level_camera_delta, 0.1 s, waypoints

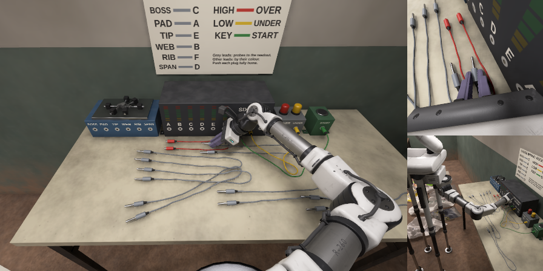R 39 555 539, -64 76 12, 18 0 98, 12. Base. Head 20 44. Camera 1371, 0 69 72, 100 0 0

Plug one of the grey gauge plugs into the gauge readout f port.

R500484500501513500488 B500500500 E499498
